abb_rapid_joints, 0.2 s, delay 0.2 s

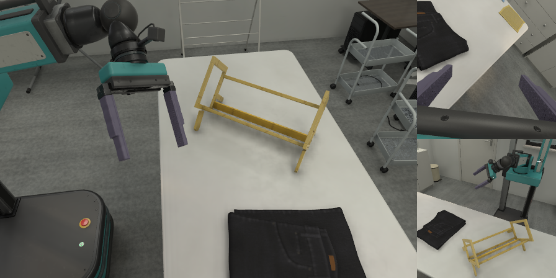R joints 5 100 8 -48 -83 -141, 612 -251 306, 17 -76 -63, -77 -50 40, 128. Torso joints 599. Camera 666 -653 742, 9 68 -73, 99 -13 0
MoveAbsJ [5.3,100.5,8.3,-48.1,-83.1,-140.6], vmax, fine, tool0;
g_MoveTo 128.0;
Set_torso [599.4];

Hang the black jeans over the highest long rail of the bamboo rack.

MoveAbsJ [5.9,100.2,19.0,-47.0,-83.1,-138.8], vmax, fine, tool0;
g_MoveTo 124.0;
